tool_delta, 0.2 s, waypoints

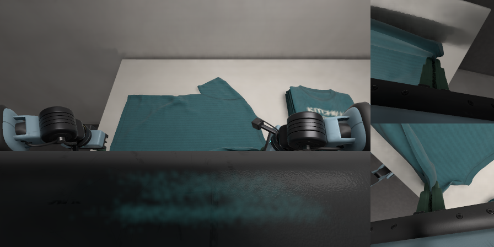R 261 521 207, -6 99 12, 46 -8 89, 3. L -304 532 235, 1 99 14, -100 1 0, 3. Base. Head 0 57. Camera 1424, 0 84 54, 100 0 0

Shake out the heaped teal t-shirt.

R500500500500500500502 L500500500500500500497 B482499500
